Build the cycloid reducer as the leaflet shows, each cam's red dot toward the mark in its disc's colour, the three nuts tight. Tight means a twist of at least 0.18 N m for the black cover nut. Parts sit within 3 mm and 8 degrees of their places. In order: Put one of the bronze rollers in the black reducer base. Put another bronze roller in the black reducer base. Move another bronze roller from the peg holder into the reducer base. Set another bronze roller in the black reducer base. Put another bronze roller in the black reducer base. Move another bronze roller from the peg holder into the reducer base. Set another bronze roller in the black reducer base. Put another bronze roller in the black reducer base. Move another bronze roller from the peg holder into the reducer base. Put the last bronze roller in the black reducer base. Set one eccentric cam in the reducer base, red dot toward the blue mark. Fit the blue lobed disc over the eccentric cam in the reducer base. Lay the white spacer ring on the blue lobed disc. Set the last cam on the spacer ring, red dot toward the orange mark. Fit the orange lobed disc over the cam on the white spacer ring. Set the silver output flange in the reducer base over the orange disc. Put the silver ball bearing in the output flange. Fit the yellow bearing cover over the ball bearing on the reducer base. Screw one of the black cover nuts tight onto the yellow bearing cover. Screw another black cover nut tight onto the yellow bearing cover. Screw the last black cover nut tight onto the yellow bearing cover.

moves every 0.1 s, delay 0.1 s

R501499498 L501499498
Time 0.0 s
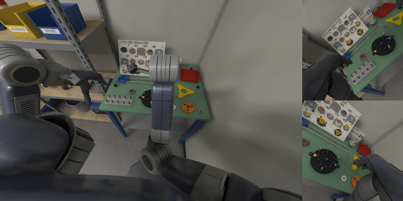C554 R515589331500600500528500596096t515488623i521606624m504606625r487607622l472604602e508602264 L443583323500600500472500404096t515512623i521394624m504394625r487393622l472396602e391590275 E516554

R501502499 L501502498
R501509499e500509500 L501508499e500510500
R501515498e499516501 L501515499e500516501
R501516498e499517501 L501516499e499517501
R500511499e500512501 L500511499e500512500
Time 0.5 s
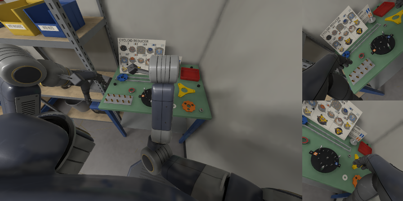C554 R515589330500600500528500596096t515488623i521606624m504606625r487607622l472604602e508602263 L443583323500600500472500404096t515512623i521394624m504394625r487393622l472396602e391590275 E516554

Re500505500
hold
hold
hold
R501500499
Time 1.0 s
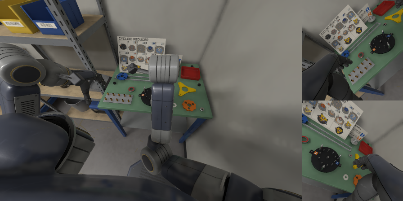C554 R515589330500600500528500596096t515488623i521606624m504606625r487607622l472604602e508602264 L443583323500600500472500404096t515512623i521394624m504394625r487393622l472396602e391590275 E516554

B501501501
B509503505
B521507511
B532512518
B541516524
B548519528
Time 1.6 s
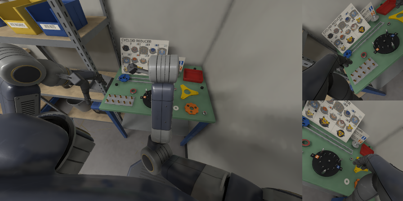C554 R514589331500600500528500596096t515488623i521606624m504606625r487607622l472604602e507602268 L442583324500600500472500404096t515512623i521394624m504394625r487393622l472396602e389590278 E516554

B552520529
B551520529
B546518527
B539515523
B530511517
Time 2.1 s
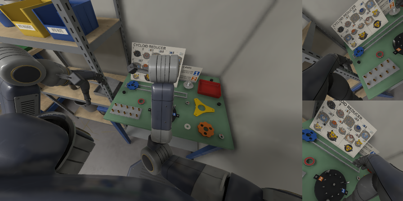C554 R515589330500600499528501596096t515488623i521606624m504606625r487607622l472604602e508602262 L443583323500600499472499404096t515512623i521394624m504394625r487393622l472396602e391590274 E516554

B518507510
hold
hold
hold
hold
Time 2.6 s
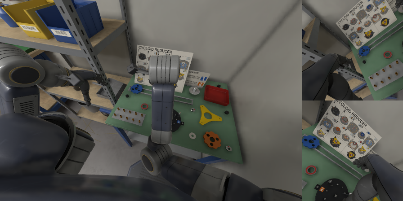C554 R515589330500600500528500596096t515488623i521606624m504606625r487607622l472604602e508602263 L443583323500600500472500404096t515512623i521394624m504394625r487393622l472396602e391590274 E516554

hold
hold
hold
hold
R501499497
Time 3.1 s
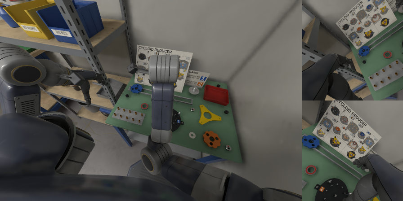C554 R515589330500600500528500596096t515488623i521606624m504606625r487607622l472604602e508602263 L443583323500600499472500404096t515512623i521394624m504394625r487393622l472396602e391590274 E516554

L501499498
Li501500500r500513502l500503502
Li502500500m501500500r501546492l502524507
Li502500500m502500500r502560468l506556494
Lr502547450l507559464
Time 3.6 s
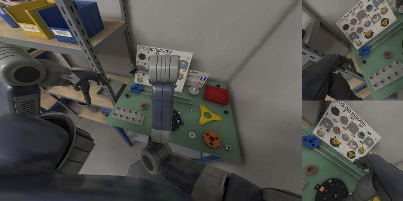C554 R515589331500600500528500596096t515488623i521606624m504606625r487607622l472604602e508602263 L443583324500600500472500404096t515512623i523395624m505394625r488428619l473413609e391590275 E516554

Lr502519457l504535454
Ll501507469
Ll500499487
Lr500499497
Lr500500498
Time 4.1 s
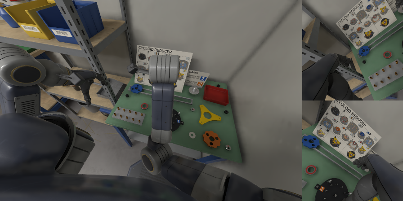C554 R515589331500600500528500596096t515488623i521606624m504606625r487607622l472604602e508602264 L443583324500600500472500404096t515512623i523394624m506394625r490460568l478461561e391590275 E516554

R504500500 Lr500500499
R508502502500499500500
R512504504500498499500e510505507
R516506506500498499500e515508510
R520508508500498499500e518509510
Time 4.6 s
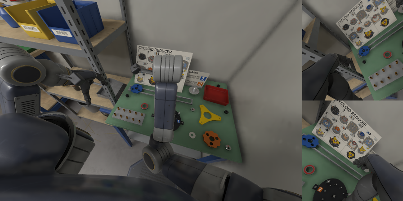C554 R519591332501600500526500597096t515488623i521606624m504606625r487607622l472604602e512604266 L443583324500600500472500404096t515512623i523394624m506394625r490460566l478461560e391590275 E516554

R524510508500497499500e521509510
R528512508499496499500e524511510
R532513507499496498500e527512510
R535514506499496498500e531513509
R538516504499495499500e534514506
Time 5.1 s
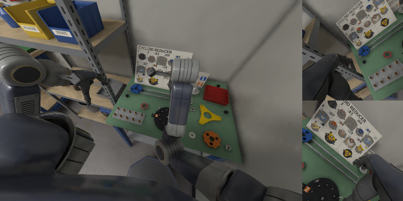C554 R533597337504600498520501598096t515488623i521606624m504606625r487607622l472604602e526610272 L443583323500600500472500404096t515512623i523394624m506394625r490460566l478461560e391590275 E516554

R541518502499494499500e536515503
R542520499498494499500e537515499
R542520494498494500500e537515496
R542521490498494501500e537515491
R541521487498493501500e535514487
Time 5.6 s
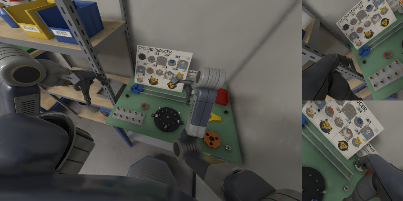C554 R556608337506600495508504600096t515488623i521606624m504606625r487607622l472604602e546619270 L443583323500600500472500404096t515512623i523394624m506394625r490460566l478461560e390590275 E516554

R539521484498493502500e533513483
R536520480499493503500e530513480
R532519477500493504500e526512477
R528518475500493505500e522511475
R525517473501494506500e518510474
